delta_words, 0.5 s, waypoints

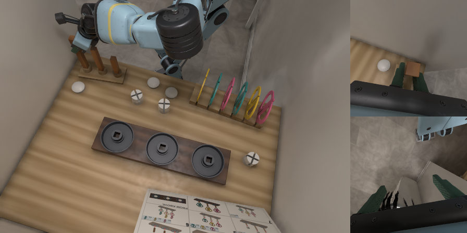R -290 435 1153, 0 100 0, 41 0 -91, 110. L -320 680 548, -58 81 8, 14 0 99, 19. Base. Camera 834, 6 92 38, 100 -7 0

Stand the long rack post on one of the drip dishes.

R right 0 L right 5 up 36 near 14 ccw 3 close 19 B500500500
